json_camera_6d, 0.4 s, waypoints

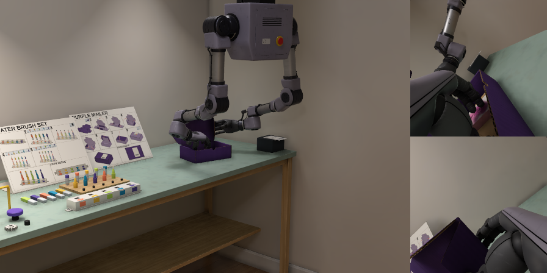R 50 -52 3050, -86 27 -44, -49 -17 85, 44, tips 15 18 124, 23 75 125, 5 78 125, -13 76 122, -34 76 109. L -12 78 2917, 18 78 60, -82 45 -34, 45, tips 15 -17 124, 23 -78 125, 5 -78 125, -14 -78 122, -35 -79 110. Base. Camera 693, 0 -98 -19
{"right": {"position": [0.050, -0.052, 3.050], "rotation": [-0.151, -0.949, -0.278, -0.489, -0.173, 0.855], "gripper": 0.044, "thumb": [0.015, 0.018, 0.124], "index": [0.023, 0.075, 0.125], "middle": [0.005, 0.078, 0.125], "ring": [-0.013, 0.076, 0.122], "little": [-0.034, 0.076, 0.109]}, "left": {"position": [-0.012, 0.078, 2.917], "rotation": [0.538, 0.431, -0.724, -0.824, 0.452, -0.343], "gripper": 0.045, "thumb": [0.015, -0.017, 0.124], "index": [0.023, -0.078, 0.125], "middle": [0.005, -0.078, 0.125], "ring": [-0.014, -0.078, 0.122], "little": [-0.035, -0.079, 0.110]}, "base": [0.000, 0.000, 0.000]}

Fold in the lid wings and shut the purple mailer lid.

{"right": {"position": [0.033, -0.052, 3.044], "rotation": [-0.144, -0.947, -0.288, -0.546, -0.167, 0.821], "gripper": 0.019, "thumb": [0.016, 0.034, 0.122], "index": [0.022, 0.065, 0.124], "middle": [0.005, 0.069, 0.124], "ring": [-0.013, 0.069, 0.122], "little": [-0.033, 0.071, 0.109]}, "left": {"position": [-0.011, 0.085, 2.916], "rotation": [0.541, 0.425, -0.726, -0.819, 0.462, -0.341], "gripper": 0.063, "thumb": [0.018, 0.000, 0.124], "index": [0.023, -0.077, 0.125], "middle": [0.005, -0.077, 0.125], "ring": [-0.013, -0.078, 0.122], "little": [-0.035, -0.079, 0.110]}, "base": [0.000, 0.000, 0.000]}
